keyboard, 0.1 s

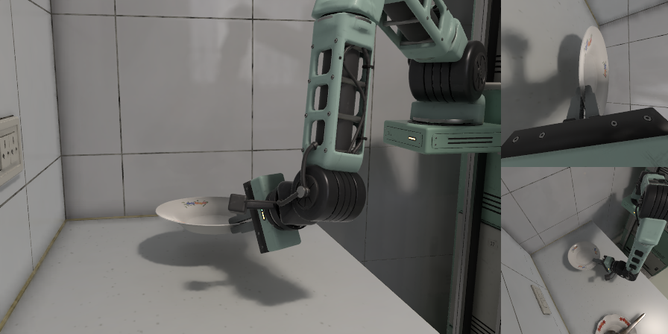R -20 241 775, -55 41 72, -25 -91 33, 5. Camera 1117, 0 18 98, 100 0 0

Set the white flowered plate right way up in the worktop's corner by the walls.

> a22 w10 x4
